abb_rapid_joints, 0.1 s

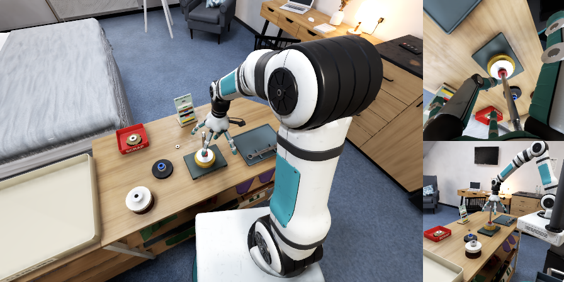R joints -12 16 117 7 47 -102, 498 118 178, -3 8 -100, -33 94 9, 120, tips 0 -1 142, 111 -36 129, 60 82 141, -60 82 141, -110 -35 130. Torso joints 724. Base. Head -5 54. Camera 14 180 821, 59 -6 -81, -9 -100 0
MoveAbsJ [-12.2,16.2,117.4,7.0,47.4,-102.0], vmax, fine, tool0;
g_MoveTo 119.7;
Set_thumb [0.0,-0.7,141.9];
Set_index [111.5,-36.3,129.5];
Set_middle [59.8,82.0,141.1];
Set_ring [-59.6,81.9,140.8];
Set_little [-109.9,-35.4,130.5];
Set_torso [724.2];
Set_base [0.0,0.0,0.0];
Set_head [-5.4,53.8];

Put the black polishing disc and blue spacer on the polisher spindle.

MoveAbsJ [-14.3,15.9,114.3,6.6,50.5,-97.9], vmax, fine, tool0;
g_MoveTo 119.6;
Set_thumb [0.0,-0.5,141.8];
Set_index [112.1,-36.2,129.1];
Set_middle [59.7,82.0,141.1];
Set_ring [-59.7,81.8,141.1];
Set_little [-111.3,-35.6,129.4];
Set_base [0.0,-0.1,0.0];
Set_head [-5.2,53.9];
